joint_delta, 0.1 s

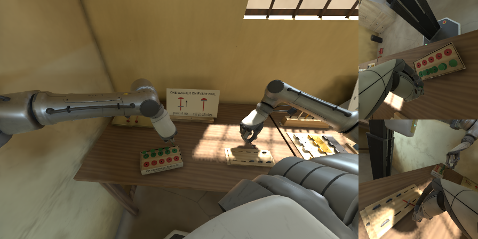R joints -38 73 36 115 119 -92 -66, 258 -540 884, -22 5 -97, 23 97 0, 0, tips 19 45 122, 20 57 123, 7 48 69, -11 46 62. L joints 96 15 -81 102 101 -61 -83, 472 -221 937, 42 -31 -85, 90 9 42, 2, tips 17 -43 134, 25 -61 135, 7 -60 135, -11 -47 60. Torso joints 684. Base. Head -34 43. Camera 122 -51 1388, 60 -41 -68, -57 -82 0

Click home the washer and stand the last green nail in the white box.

R594542404534506534538500t498504497i501497498m500500500r500500500 L552500452573385527574498t501479492i498512495m498509495r500500500 T498 B500500500
